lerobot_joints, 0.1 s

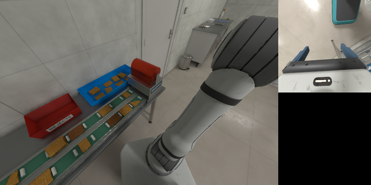R joints 59 11 114 0 55 -60, 281 -382 202, 0 1 -100, -1 100 1, 110. Torso joints 490. Base. Head -12 48. Camera -6 126 681, 66 -14 -74, -21 -98 -1
{"j1.pos": 59.1, "j2.pos": 11.1, "j3.pos": 113.6, "j4.pos": -0.1, "j5.pos": 55.4, "j6.pos": -59.5, "grip.pos": 100, "t1.pos": 490.2, "forward.pos": 0.0, "left.pos": 0.0, "turn_left.pos": 0.0, "pan.pos": -12.0, "tilt.pos": 47.6}

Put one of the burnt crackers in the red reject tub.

{"j1.pos": 60.6, "j2.pos": 11.3, "j3.pos": 113.4, "j4.pos": 0.6, "j5.pos": 55.5, "j6.pos": -61.4, "grip.pos": 100, "t1.pos": 490.2, "forward.pos": 29.0, "left.pos": -0.6, "turn_left.pos": 7.0, "pan.pos": -11.9, "tilt.pos": 47.6}
